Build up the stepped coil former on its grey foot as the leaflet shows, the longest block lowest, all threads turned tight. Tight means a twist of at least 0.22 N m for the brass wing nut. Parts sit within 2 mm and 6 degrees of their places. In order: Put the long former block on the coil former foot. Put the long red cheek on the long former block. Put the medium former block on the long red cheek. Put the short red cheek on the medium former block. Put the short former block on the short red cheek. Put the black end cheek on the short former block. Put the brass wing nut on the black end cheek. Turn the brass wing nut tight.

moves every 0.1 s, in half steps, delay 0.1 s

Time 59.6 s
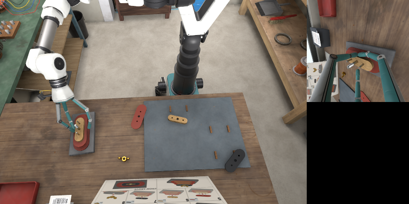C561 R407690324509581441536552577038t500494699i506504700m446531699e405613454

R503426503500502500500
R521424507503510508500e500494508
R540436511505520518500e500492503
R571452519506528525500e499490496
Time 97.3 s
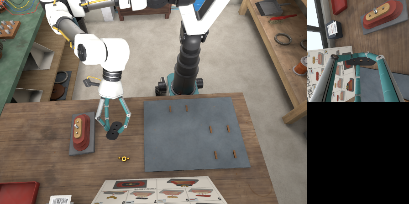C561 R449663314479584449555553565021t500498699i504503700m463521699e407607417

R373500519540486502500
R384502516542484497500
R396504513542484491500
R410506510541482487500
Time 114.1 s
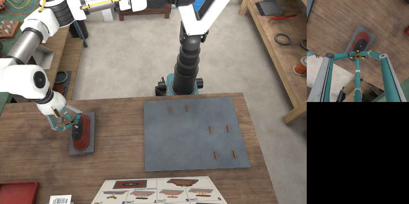C561 R412672324500600500401500488016t500486699i511506699m487507699e408608413

R503512500
R503508503
R503506503
R503506503
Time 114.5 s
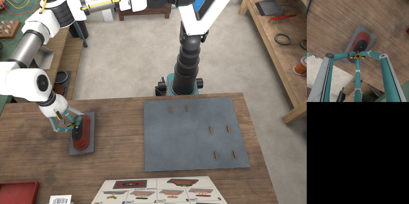C561 R412675323500600500401500488016t500486699i511506699m487507699e408609413

R501504501
R501504501
hold
R503500503
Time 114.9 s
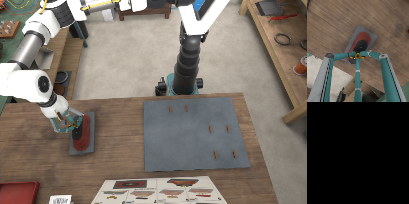C561 R412676323500600500401500488016t500486699i511506699m487507699e408609413

hold
hold
hold
R503502503
R503506503
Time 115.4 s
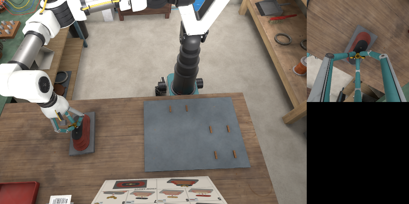C561 R412677323500600500401500488016t500486699i511506699m487507699e408609413

R503510503
R501508501
R501506501
R503504503499502501500
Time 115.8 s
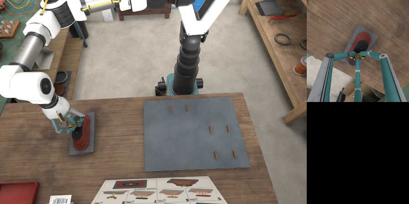C561 R412679324500600500401500488016t500486699i511506699m487507699e408609413

R503500503499514501500
R503498503500532500500
R501498501500556500500
R501498501500578500500e499492499
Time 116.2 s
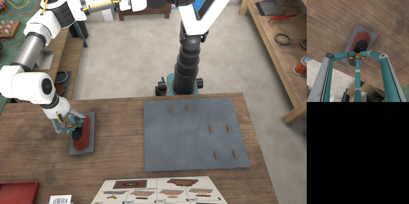C561 R412680324500600500400500500016t500486699i512506699m487508699e407609414

R501498501500602500500
R501498501500622500500
R501498504500634500500
R501498504500638500500
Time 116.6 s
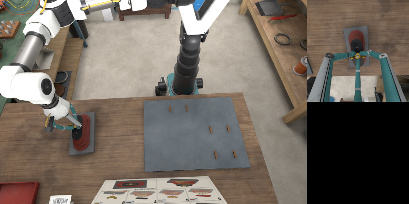C561 R412680324500600500418500558016t500486699i512505699m487508699e408608413

R501498504499638501500i482493493m517488492
R501498504500638500500
R503498506500638500500
R504498504500640500500
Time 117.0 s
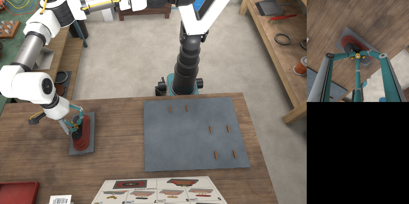C561 R412680324500600500487500599015t500486699i513505699m488507699e407608414

R504498504500640500500i481495493m516488493
R504498504500638500500
R504498504500638500500
R504498504500638500500
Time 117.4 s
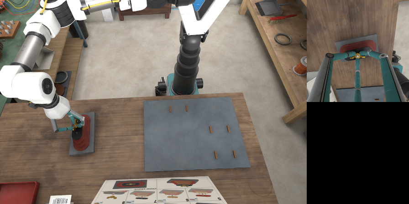C561 R412680324500600500564500577015t500485699i512505699m487507699e407609414

R506498503500640500500
R506498503500640500500
R506498503501638499500
R506498503501638499500
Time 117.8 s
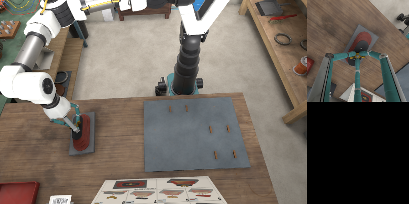C561 R412680324500600500600500504016t500485699i512505699m487506699e407609414

R506498503501638499500e500496492
R507498501500638500500
R506496500500638500500i484494494m519491492
R506498500500632500500
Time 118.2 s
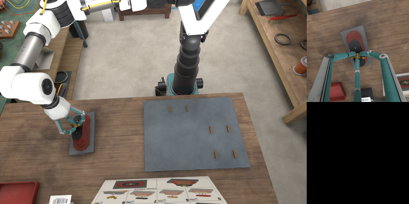C561 R412680324500600500571500430016t500485699i511506699m486506699e407609414

R504498501500594500500
hold
R504496501500516500500
hold
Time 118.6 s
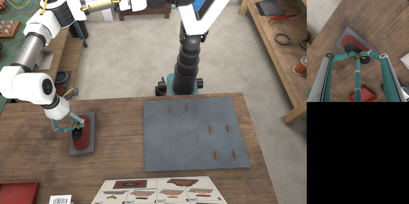C561 R412680324500600500527500404016t500486699i511506699m487508699e408609413

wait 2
Rt500506498i492497497m509494496
Rt500500499i500500501m500500501
Rt500499500i501500500m499501500
Rt500499500i501501500m499501500
Rt500498500i502501499m499501499
Rt500498500i502502500m499501500
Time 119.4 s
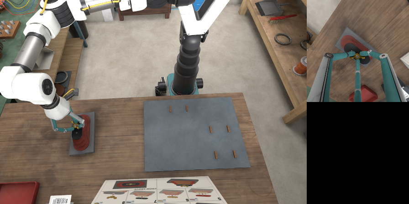C561 R413680324500600500527500404021t500483699i513507699m484509699e408609413

Rt500491500i509505500m494504500
Rt500486501i513508501m489507501
Rt500486500i514508500m488507500
Rt500492500i509505500
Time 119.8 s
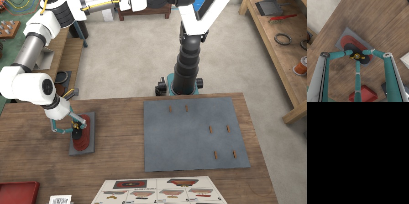C561 R413680324500600500527500404044t500471699i524514699m476514700e408609413

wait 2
R503496503
R503494503
R501492501
R500488503
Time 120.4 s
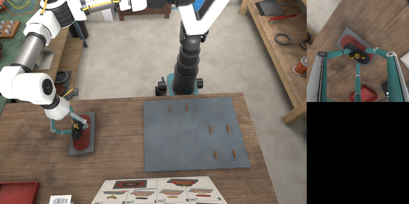C561 R413680324500600500527500404056t500466699i530517699m470517699e408609413

R500490503500494500500
R501492501500482500500
R501496501500462500500
R503496503500438500500
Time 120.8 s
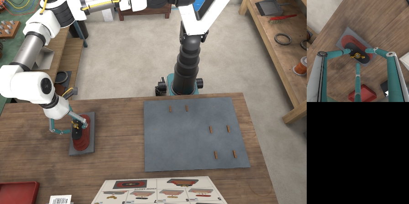C561 R412678324500600500533500406056t500466699i530517699m470517699e408608413

R503496503500412500500
R503496503500390500500
R503498503500374500500
R503498503500366500500
